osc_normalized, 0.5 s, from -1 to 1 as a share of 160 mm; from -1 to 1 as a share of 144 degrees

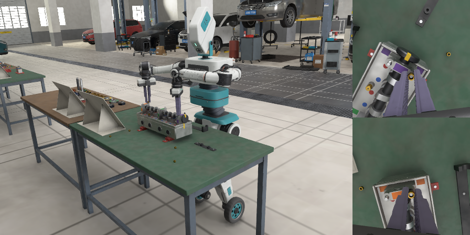R 387 -291 187, 0 0 -100, -94 34 0, 12. L 442 120 187, 0 1 -100, 79 61 0, 12. Base. Camera 1668 1564 763, -61 -73 -30, -76 65 -5

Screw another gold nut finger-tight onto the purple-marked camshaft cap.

[0.000, 0.000, 0.000, -0.001, -0.002, -0.001, 0.58, 0.000, 0.000, 0.000, 0.000, 0.000, -0.002, 0.58, 0.000, 0.000, 0.000]
